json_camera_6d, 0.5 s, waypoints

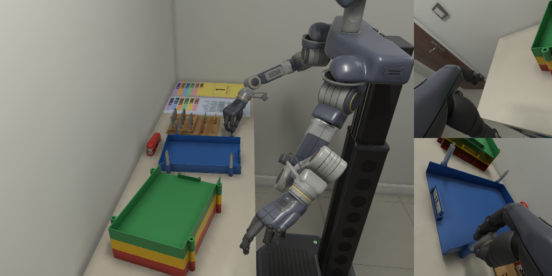R 118 -40 1606, -12 91 39, -70 20 -68, 6, tips 14 35 124, 24 55 126, 6 58 125, -10 43 56, -22 42 51. L 139 250 840, -15 89 44, 86 -10 50, 96, tips 15 12 123, 24 -103 125, 6 -106 125, -10 -40 66, -21 -39 59. Base. Camera 868, 0 -86 -52
{"right": {"position": [0.118, -0.040, 1.606], "rotation": [0.702, 0.358, -0.615, -0.702, 0.203, -0.683], "gripper": 0.006, "thumb": [0.014, 0.035, 0.124], "index": [0.024, 0.055, 0.126], "middle": [0.006, 0.058, 0.125], "ring": [-0.010, 0.043, 0.056], "little": [-0.022, 0.042, 0.051]}, "left": {"position": [0.139, 0.250, 0.840], "rotation": [-0.486, -0.451, 0.749, 0.861, -0.098, 0.499], "gripper": 0.096, "thumb": [0.015, 0.012, 0.123], "index": [0.024, -0.103, 0.125], "middle": [0.006, -0.106, 0.125], "ring": [-0.010, -0.040, 0.066], "little": [-0.021, -0.039, 0.059]}, "base": [0.000, 0.000, 0.000]}

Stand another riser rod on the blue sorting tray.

{"right": {"position": [0.118, -0.064, 1.591], "rotation": [0.703, 0.357, -0.615, -0.701, 0.204, -0.683], "gripper": 0.017, "thumb": [0.014, 0.028, 0.124], "index": [0.024, 0.065, 0.126], "middle": [0.006, 0.066, 0.125], "ring": [-0.010, 0.042, 0.058], "little": [-0.022, 0.041, 0.052]}, "left": {"position": [0.139, 0.245, 0.837], "rotation": [-0.486, -0.452, 0.748, 0.861, -0.099, 0.499], "gripper": 0.075, "thumb": [0.015, -0.003, 0.124], "index": [0.024, -0.092, 0.125], "middle": [0.006, -0.090, 0.126], "ring": [-0.010, -0.040, 0.066], "little": [-0.021, -0.039, 0.060]}, "base": [0.000, 0.000, 0.000]}
